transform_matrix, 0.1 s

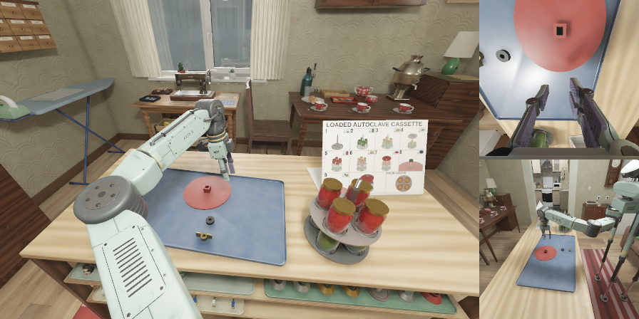R 800 93 114, -2 -19 -98, 100 -9 0, 37. Base. Camera 244 6 564, 82 6 -57, 7 -100 0
matrix: 0.089 0.996 -0.022 0.800 0.977 -0.092 -0.193 0.093 -0.194 -0.004 -0.981 0.114; gripper: 0.037
base: 0.000 0.000 0.000

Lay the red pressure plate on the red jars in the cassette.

matrix: 0.099 0.995 -0.018 0.806 0.974 -0.101 -0.202 0.148 -0.203 0.002 -0.979 0.088
